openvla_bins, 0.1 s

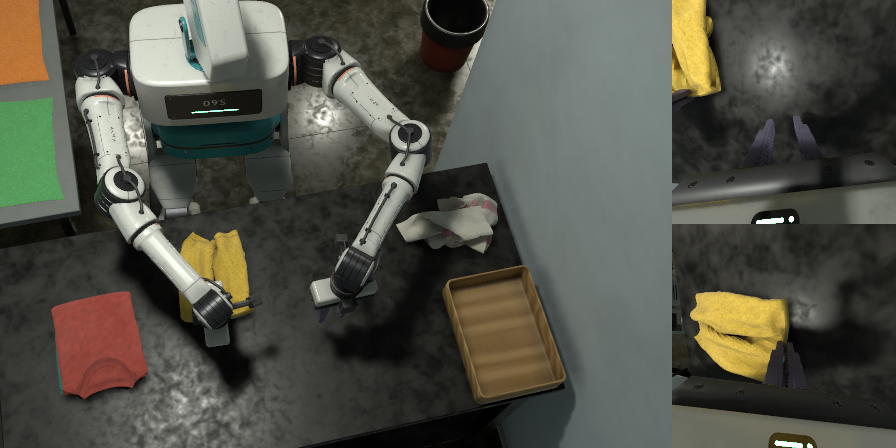R -265 210 1929, -11 18 98, 14 98 -16, 5. L -11 193 1890, -18 43 88, 94 -19 29, 36. Base. Camera 1882, 7 -43 -90

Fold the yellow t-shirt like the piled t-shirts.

128 128 127 128 128 128 35 125 127 127 134 122 120 71 128 128 128
